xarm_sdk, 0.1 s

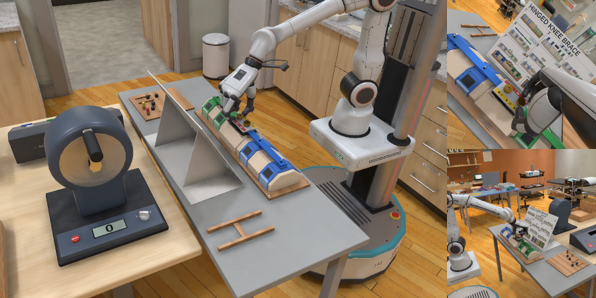R 555 -57 91, 0 -1 -100, 96 29 0, 17, tips 25 40 154, 24 94 156, 9 61 105, -14 57 94, -30 55 85. Base. Camera 1107 1013 825, -34 -73 -59, -91 41 2
arm.set_servo_cartesian([554.7, -56.6, 91.4, -179.8, 0.3, 106.9])
arm.set_gripper_position(104)
arm.move_thumb(24.5, 39.5, 154.3)
arm.move_index(24.2, 93.7, 156.2)
arm.move_middle(9.2, 61.3, 104.9)
arm.move_ring(-14.0, 56.9, 93.8)
arm.move_little(-30.2, 55.2, 84.6)
base.move(0.0, 0.0, 0.0)

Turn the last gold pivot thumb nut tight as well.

arm.set_servo_cartesian([555.1, -56.1, 91.5, -180.1, -0.2, 116.1])
arm.move_thumb(24.1, 39.6, 154.3)
arm.move_index(24.1, 93.4, 156.2)
arm.move_middle(9.2, 61.3, 104.6)
arm.move_ring(-14.1, 57.0, 93.7)
arm.move_little(-29.8, 55.2, 84.8)
base.move(0.1, 0.0, 0.0)
